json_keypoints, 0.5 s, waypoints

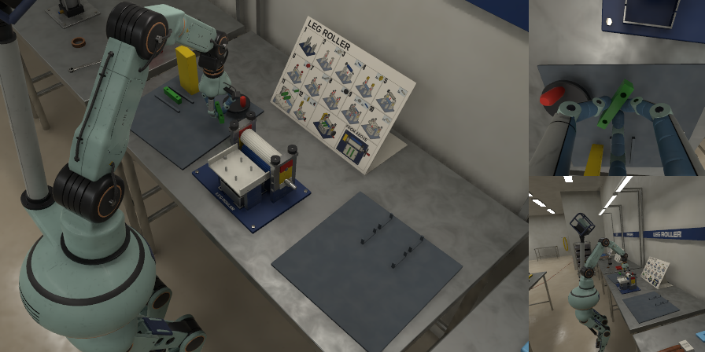R 460 181 933, 1 0 -100, -91 41 -1, 13, tips 0 -18 146, 10 8 143, -10 8 144. Base. Camera -251 -875 2076, 43 50 -75, 76 -65 0
{"arm": {"points": [458.5, 181.1, 1052.8, 474.8, 174.7, 933.0, 445.0, 187.9, 932.6], "thumb": [0.0, -17.6, 146.1], "index": [10.0, 8.1, 143.4], "middle": [-9.6, 8.0, 144.1]}, "base": [0.0, 0.0, 0.000]}

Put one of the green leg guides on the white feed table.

{"arm": {"points": [391.1, 101.8, 1171.4, 401.5, 92.9, 1051.8, 386.6, 106.2, 1051.1], "thumb": [0.0, -10.2, 142.8], "index": [7.1, 3.7, 141.0], "middle": [-6.2, 3.3, 141.2]}}
